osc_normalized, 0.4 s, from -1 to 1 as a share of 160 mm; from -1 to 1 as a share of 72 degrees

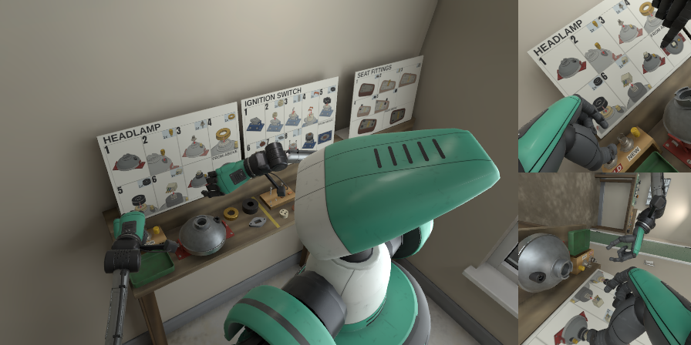R 508 -81 215, 81 -3 -58, -2 100 -8, 44, tips 15 7 124, 15 87 125, 6 44 74, -10 40 66, -22 39 60. L 558 144 154, 38 -31 -87, -72 49 -49, 15, tips 15 -25 124, 15 -68 125, 6 -44 74, -10 -40 66, -22 -39 60. Base. Camera -73 428 901, 49 -60 -63, -75 -66 5

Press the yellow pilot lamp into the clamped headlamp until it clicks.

[-0.095, -0.356, -0.401, 0.019, 0.248, -0.207, 0.09, 0.000, 0.000, 0.000, 0.000, 0.000, 0.000, 0.000, 0.000, 0.000, 0.000, 0.000, 0.000, 0.000, 0.000, 0.000, 0.151, -0.220, -0.165, 0.269, -0.021, -0.089, 0.67, 0.000, 0.000, 0.000, 0.000, 0.000, 0.000, 0.000, 0.000, 0.000, 0.000, 0.000, 0.000, 0.000, 0.000, 0.000, 0.000, 0.000, 0.000]
